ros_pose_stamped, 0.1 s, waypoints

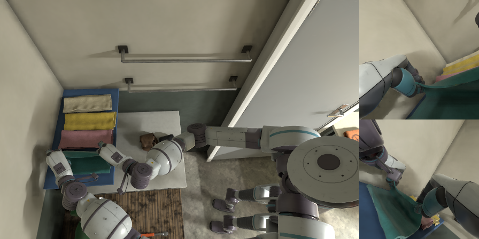R 907 12 1251, 65 -32 -69, 61 -31 73, 0, tips 20 44 154, 27 61 154, 6 59 154. L 1090 70 1248, 58 -44 -69, -55 41 -73, 0, tips 21 -45 154, 33 -62 155, 6 -59 154. Base. Camera 551 304 2227, 3 -49 -87, -98 -21 8
right_pose: {position: {x: 0.9071, y: 0.0115, z: 1.2507}, orientation: {x: 0.781, y: 0.484, z: 0.212, w: 0.334}}
right_gripper: {position: 0.0000}
right_thumb: {thumb_x: 0.0204, thumb_y: 0.0440, thumb_z: 0.1537}
right_index: {index_x: 0.0272, index_y: 0.0611, index_z: 0.1542}
right_middle: {middle_x: 0.0062, middle_y: 0.0588, middle_z: 0.1540}
left_pose: {position: {x: 1.0897, y: 0.0697, z: 1.2476}, orientation: {x: -0.411, y: 0.821, z: -0.354, w: 0.177}}
left_gripper: {position: 0.0000}
left_thumb: {thumb_x: 0.0212, thumb_y: -0.0447, thumb_z: 0.1543}
left_index: {index_x: 0.0329, index_y: -0.0618, index_z: 0.1548}
left_middle: {middle_x: 0.0061, middle_y: -0.0589, middle_z: 0.1538}
base: {forward: 0.0000, left: 0.0000, turn_left: 0.000}

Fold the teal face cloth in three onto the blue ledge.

right_pose: {position: {x: 0.9024, y: 0.0280, z: 1.2454}, orientation: {x: 0.785, y: 0.487, z: 0.204, w: 0.325}}
right_gripper: {position: 0.0001}
right_thumb: {thumb_x: 0.0243, thumb_y: 0.0735, thumb_z: 0.1427}
right_index: {index_x: 0.0288, index_y: 0.0425, index_z: 0.1465}
right_middle: {middle_x: 0.0068, middle_y: 0.0512, middle_z: 0.1500}
left_pose: {position: {x: 1.0854, y: 0.0866, z: 1.2430}, orientation: {x: -0.413, y: 0.827, z: -0.341, w: 0.172}}
left_thumb: {thumb_x: 0.0243, thumb_y: -0.0766, thumb_z: 0.1414}
left_index: {index_x: 0.0281, index_y: -0.0428, index_z: 0.1456}
left_middle: {middle_x: 0.0068, middle_y: -0.0519, middle_z: 0.1497}
base: {forward: 0.0004, left: 0.0004, turn_left: 0.000}
